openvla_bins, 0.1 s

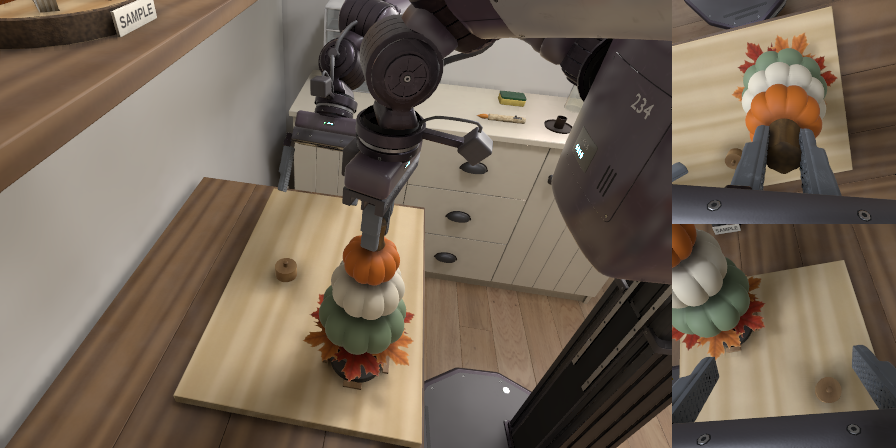R -29 -54 669, -20 98 3, -97 -20 17, 110. L 49 10 508, -4 75 65, -46 57 -68, 23. Camera 649, 5 -75 -66

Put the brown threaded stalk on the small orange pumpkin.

128 128 128 128 128 128 255 128 129 129 127 155 151 28
